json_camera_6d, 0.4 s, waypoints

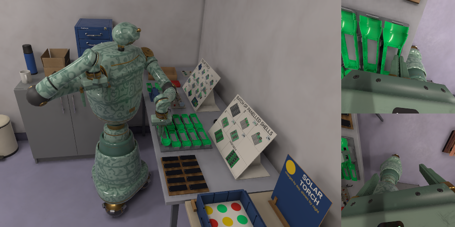R -356 -61 1204, -4 86 51, -84 25 -49, 110. L -56 119 1431, -5 87 50, -98 5 -18, 2. Base. Camera 895, 6 -86 -51
{"right": {"position": [-0.356, -0.061, 1.204], "rotation": [0.547, 0.444, -0.710, -0.836, 0.248, -0.489], "gripper": 0.110}, "left": {"position": [-0.056, 0.119, 1.431], "rotation": [0.184, 0.497, -0.848, -0.982, 0.050, -0.184], "gripper": 0.002}, "base": [0.000, 0.000, 0.000]}

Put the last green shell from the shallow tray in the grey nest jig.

{"right": {"position": [-0.356, -0.061, 1.204], "rotation": [0.547, 0.443, -0.711, -0.836, 0.248, -0.489], "gripper": 0.110}, "left": {"position": [-0.056, 0.135, 1.440], "rotation": [0.184, 0.497, -0.848, -0.982, 0.051, -0.183], "gripper": 0.000}, "base": [0.000, 0.000, 0.000]}
